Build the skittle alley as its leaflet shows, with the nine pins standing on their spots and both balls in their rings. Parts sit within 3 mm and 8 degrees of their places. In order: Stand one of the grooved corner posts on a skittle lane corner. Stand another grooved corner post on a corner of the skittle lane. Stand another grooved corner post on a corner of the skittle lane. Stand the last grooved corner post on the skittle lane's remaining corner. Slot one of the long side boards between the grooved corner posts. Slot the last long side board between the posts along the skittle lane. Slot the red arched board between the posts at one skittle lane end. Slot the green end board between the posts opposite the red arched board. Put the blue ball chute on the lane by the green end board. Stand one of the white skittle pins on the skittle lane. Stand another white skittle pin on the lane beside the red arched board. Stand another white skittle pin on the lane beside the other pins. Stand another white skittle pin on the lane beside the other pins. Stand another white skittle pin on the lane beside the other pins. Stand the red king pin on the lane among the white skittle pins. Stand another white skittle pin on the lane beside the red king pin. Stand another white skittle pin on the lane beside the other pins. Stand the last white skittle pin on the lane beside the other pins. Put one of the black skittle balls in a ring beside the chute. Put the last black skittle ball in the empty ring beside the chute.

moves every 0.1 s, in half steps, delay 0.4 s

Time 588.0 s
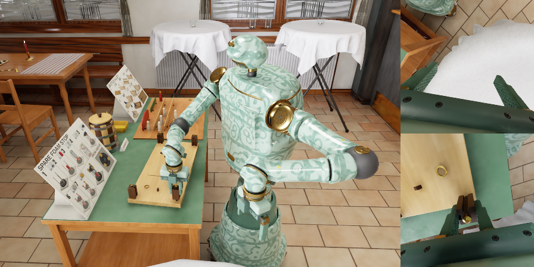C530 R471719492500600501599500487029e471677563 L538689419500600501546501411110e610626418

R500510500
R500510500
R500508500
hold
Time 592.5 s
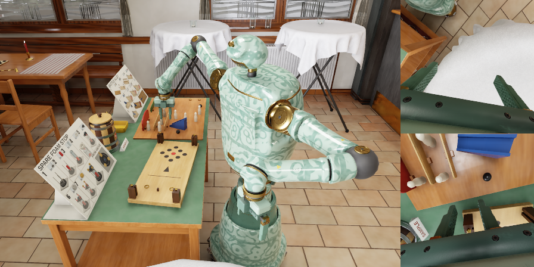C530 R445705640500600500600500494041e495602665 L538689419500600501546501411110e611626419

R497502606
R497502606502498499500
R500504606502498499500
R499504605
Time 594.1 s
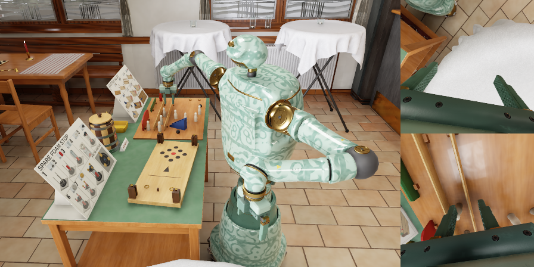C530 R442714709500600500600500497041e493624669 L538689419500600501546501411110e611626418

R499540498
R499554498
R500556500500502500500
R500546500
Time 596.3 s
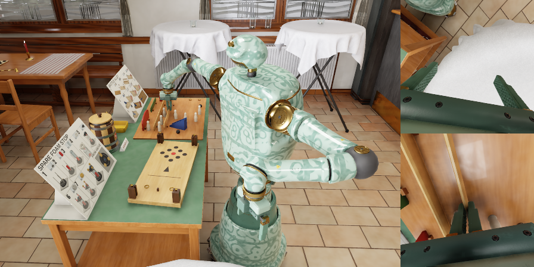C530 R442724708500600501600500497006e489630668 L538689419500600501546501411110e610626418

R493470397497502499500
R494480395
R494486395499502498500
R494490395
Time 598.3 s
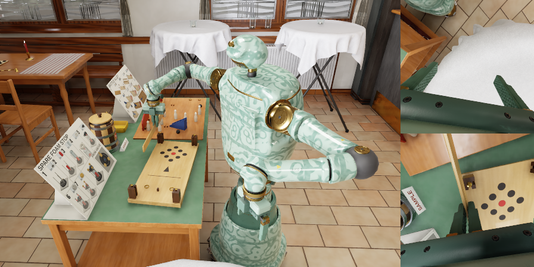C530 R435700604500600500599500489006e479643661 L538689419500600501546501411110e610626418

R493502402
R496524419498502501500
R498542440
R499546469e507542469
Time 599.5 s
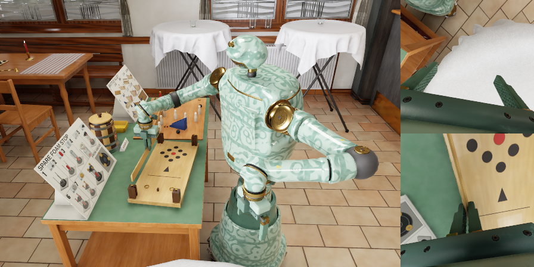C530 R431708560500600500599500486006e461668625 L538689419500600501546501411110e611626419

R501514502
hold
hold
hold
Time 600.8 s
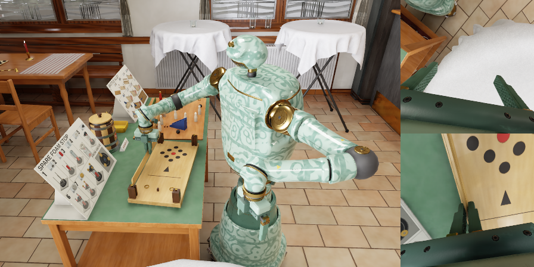C530 R431714560500600500599500486006e462671625 L538689419500600501546501411110e611626419

R500544500e517526489
R501534502
R502522499
R502512499
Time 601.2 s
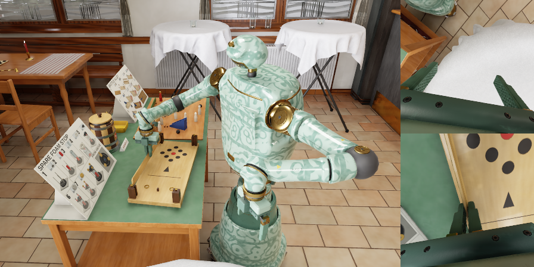C530 R431719560500600498599500486006e464674624 L538689419500600501546501411110e610626418

hold
hold
R500502500497500499518
hold
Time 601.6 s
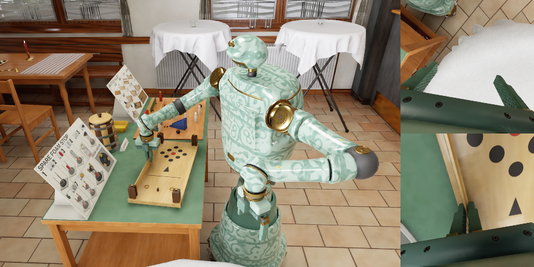C530 R431726560500600501599500486006e467678622 L538689419500600501546501411110e611626418

hold
hold
R500492500
R500474500
R501452502
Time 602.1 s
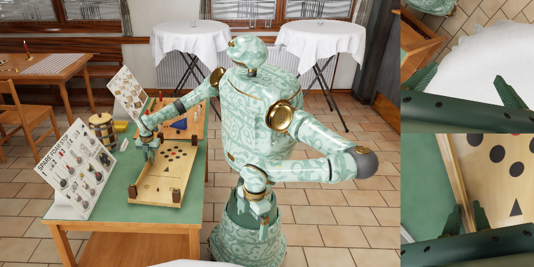C530 R431726560501600501599499486024e467678622 L538689419500600501546501411110e611626418

R499432516
R499422537500498500500
R496444565e504460559
R492472592500496500500e525472573
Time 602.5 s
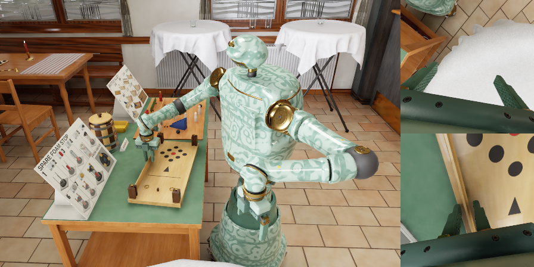C530 R431724560500600500599500486024e466677623 L538689419500600501546501411110e611626418

R491494604e537476578
R492502608502496499500e543472577
R491506607502494499500
R491506604
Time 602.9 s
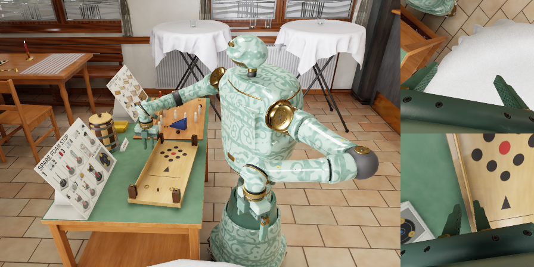C530 R431710568500600500599500487024e464668631 L538689419500600501546501411110e610626418

R491506607500496500500
R491506607500496500500
R492506606500496500500e535434549
R493504603502496499500
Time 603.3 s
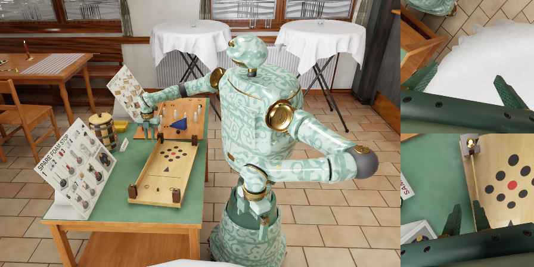C530 R429710591500600500600500491024e473662648 L538689419500600501546501411110e611626418

R495504584502496499500e503376523
R494504562501496502500e483356502
R493502556e488394490
R495502550500498500500e496444493
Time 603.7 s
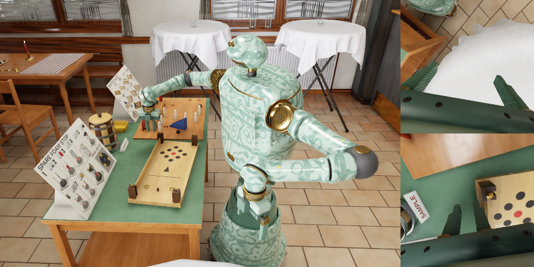C530 R427711614500600499600500493024e482649661 L538689419500600501546501411110e611626419

R496500543
R500500525
hold
hold
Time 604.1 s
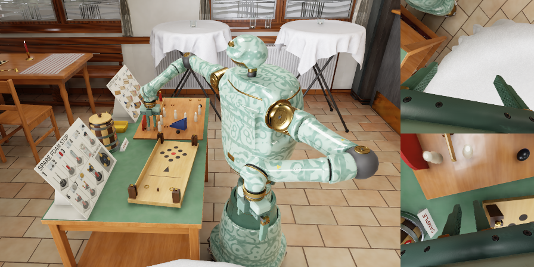C530 R425713630500600500600500496024e481624663 L538689419500600501546501411110e611626418

hold
R500500500
hold
B499499500
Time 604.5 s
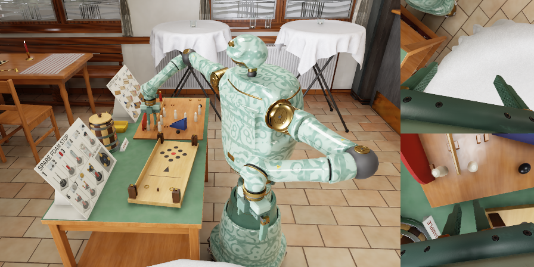C530 R425713636500600500600500497024e481620662 L538689419500600501546501411110e611626418

B497495500
B494489500
B491483501
B488478501
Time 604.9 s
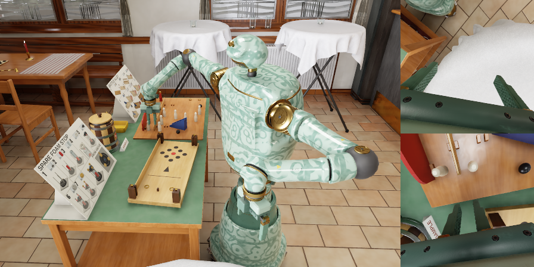C530 R425713636500600500600500497024e481620663 L538689419500600501546501411110e610626418

B486474501
B483469501
B481465501
B480463501
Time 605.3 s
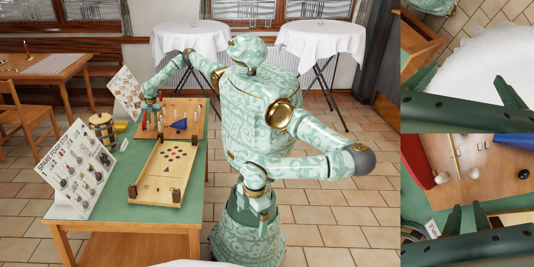C530 R425713641500600500600500497024e481620668 L538689424500600501546501411110e611626424

B478460501
B477459501
B477459501
B478459501
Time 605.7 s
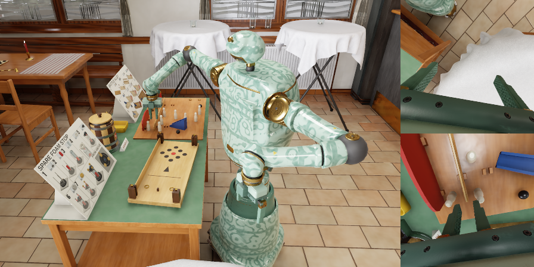C530 R425713655500600500600500497024e481620682 L539689439500600501546501411110e612626439

B478459501
B479462501
B481465501
B483469501
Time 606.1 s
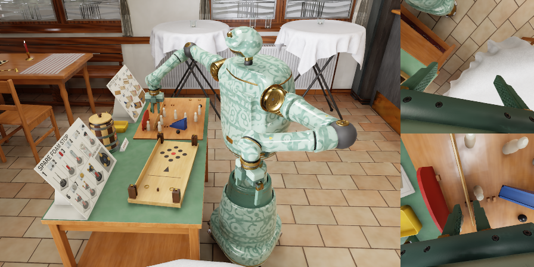C530 R425713675500600500600500497024e481620702 L540689459500600501546501411110e613626459

B485473501
B488477500
B491482500
B493488500
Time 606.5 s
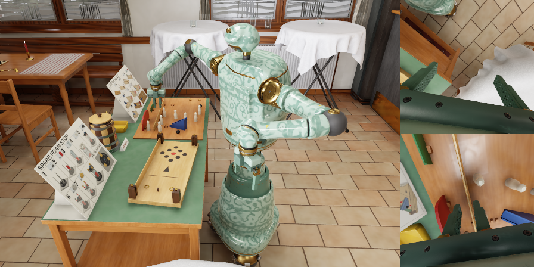C530 R425713694500600500600500498024e481620721 L541689479500600500546501411110e613626479

hold
hold
hold
hold
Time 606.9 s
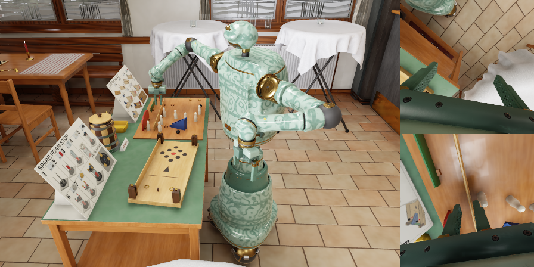C530 R425713706500600500600500498024e481620733 L541688490500600500547501412110e613626490

hold
hold
hold
R504518507500502500500
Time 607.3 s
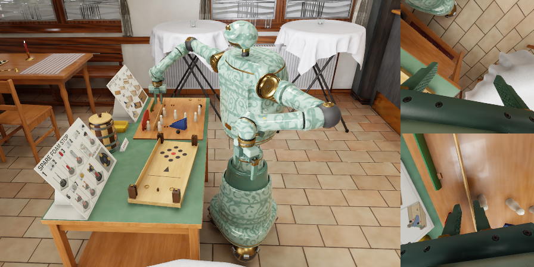C530 R425713707500600500600500498024e481620734 L541689491500600501547501412110e614626492

R506540515
R504556512
R503562505
R502554499
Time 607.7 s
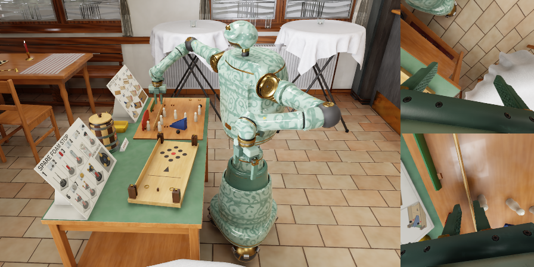C530 R425713707500600500600500498024e481620734 L541689492500600501547501412110e614626492

R499540498
R500520500
R500506500
hold
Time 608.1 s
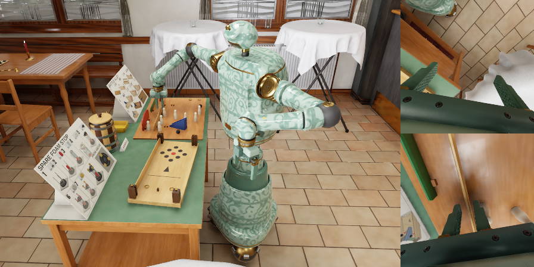C530 R426724709501600500600499497024e483632736 L541689492500600501547501412110e614626492

hold
hold
hold
R501500502
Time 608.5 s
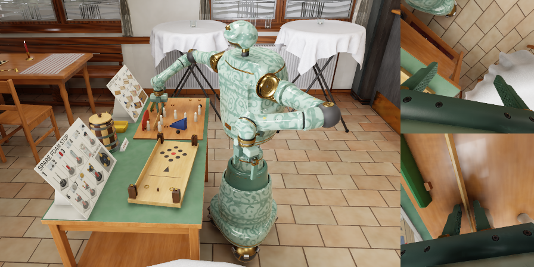C530 R426729709500600500600500497024e484640736 L541689492500600501547501412110e614626492

hold
R501498502
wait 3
R500500500500500500476
hold
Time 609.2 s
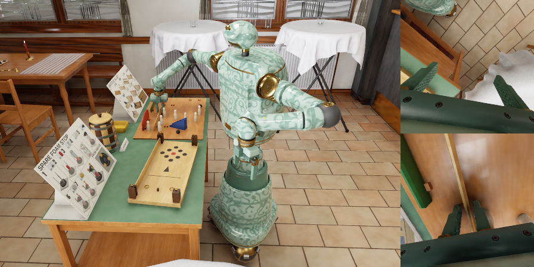C530 R426729709500600500600500497024e484640736 L541689492500600501547501412110e614626492

hold
hold
hold
Re494488497
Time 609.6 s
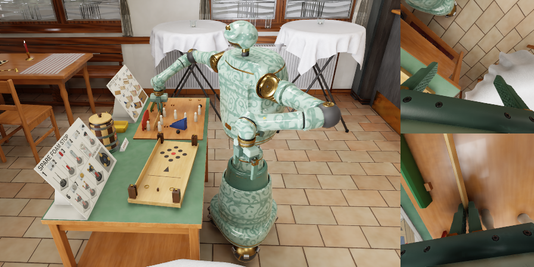C530 R426729709500600500600500497006e484640736 L541689492500600501547501412110e614626492

hold
hold
R501500502e500490500
R501500502500500500500e497488499
Re497490499
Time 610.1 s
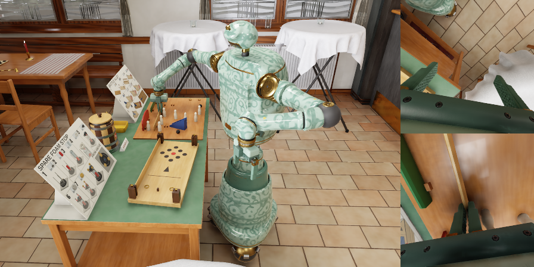C530 R426729709500600500600500497006e483639736 L541689492500600501547501411110e614626492

hold
R501498502
R503482501
R502458499
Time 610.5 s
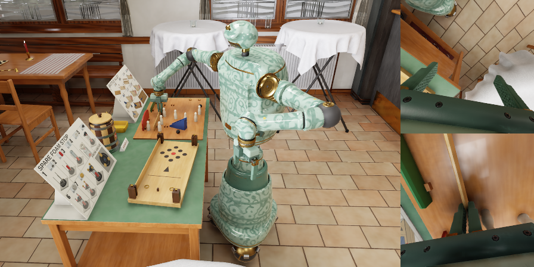C530 R426729709500600500600500497006e483637735 L541689492500600501547501412110e614626492

R502430495
R504410486e517454511
R515416460500502500500
R527440427
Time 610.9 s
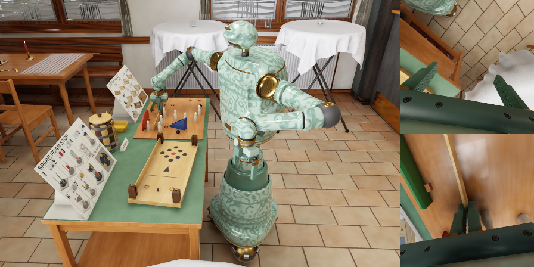C530 R426728709500600500600500497006e483635736 L541689492500600501547501411110e614626492

R535464407
R534476398499502498500
R535482395
R535484395
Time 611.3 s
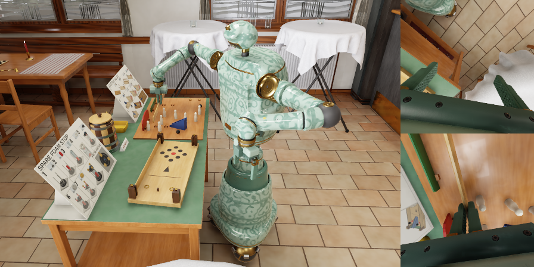C530 R428711705499600500600501496006e486626738 L541689492500600501547501412110e614626492

R535486395499502498500
R535490395
R536494397498502501500e455562449
R538496396498502501500
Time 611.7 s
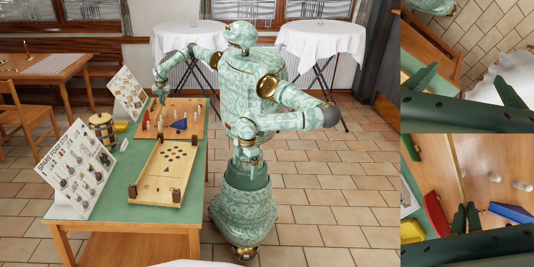C530 R435705684500600501600500495006e482632736 L541689492500600501547501412110e614626492

R538494396499502498500
R535494395499502498500
R535494395
R536494397497502499500
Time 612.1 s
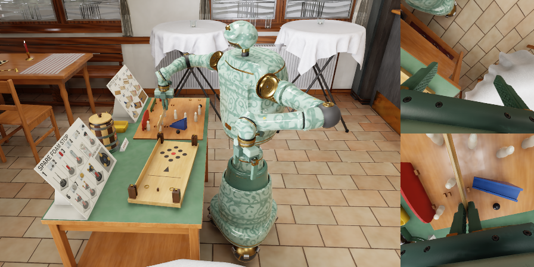C530 R443703661500600501600500493006e474647727 L541689492500600501547501411110e614626492

R536492397
R538492396498502501500
R536494397500502500500e471510393
R536494397499502498500e480508393
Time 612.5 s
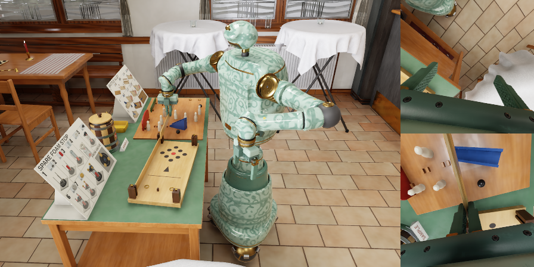C530 R451702638500600501600500492006e462656709 L541689492500600501547501412110e614626492

R536492397497502499500e486502392
R536492397498502501500e494498395
R536494397498502501500e503498394
R536492397e511496397
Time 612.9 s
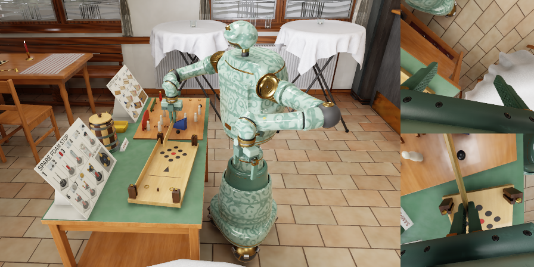C530 R459701616500600501600500490006e454659686 L541689492500600501547501412110e614626492

R536492397497502499500e518496398
R536492397e526496400
R536494397497502499500e535496403
R534494398e544494402
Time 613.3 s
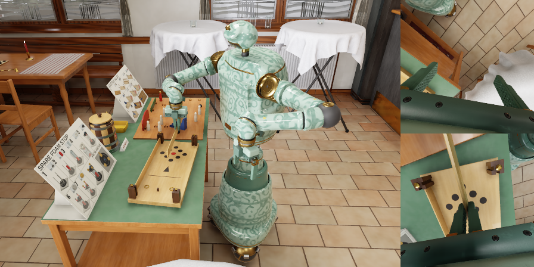C530 R466699593500600501599500489006e452658662 L541689491500600501547501412110e614626492

R532512411498502501500e546498419
R525534428e545512440
R516546453496502500500
R507544478
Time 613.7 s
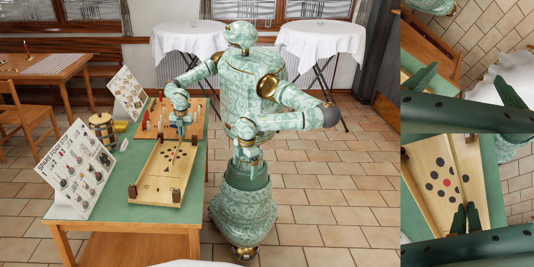C530 R474698570500600501599500487006e458657639 L541689492500600501547501412110e614626492

R500530496
hold
hold
hold
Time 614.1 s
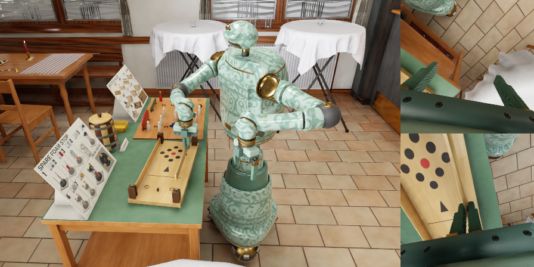C530 R480704554500600501599500486006e468658624 L541689491500600501547501411110e614626492

R500510500
R499520503500498500500
R499524503
R501524502
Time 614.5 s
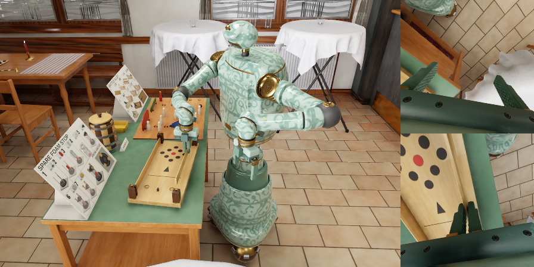C530 R480708553500600500599500486006e469661625 L541689492500600501547501411110e614626492

R502514499
R500504500
hold
hold
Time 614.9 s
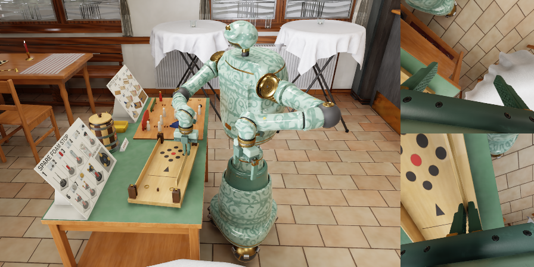C530 R480711553500600500599500486006e470663625 L541689491500600501547501412110e614626492

R500520500
R500540500
R501546502
R501540502
